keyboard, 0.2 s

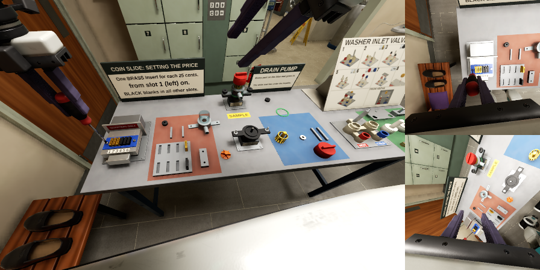R 77 102 309, -42 80 42, 33 57 -75, 54. L -342 242 280, -1 100 0, 98 1 21, 29. Base. Head -13 52. Camera 452, 0 78 62, 100 0 0

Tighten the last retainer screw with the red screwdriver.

L> e25 x29
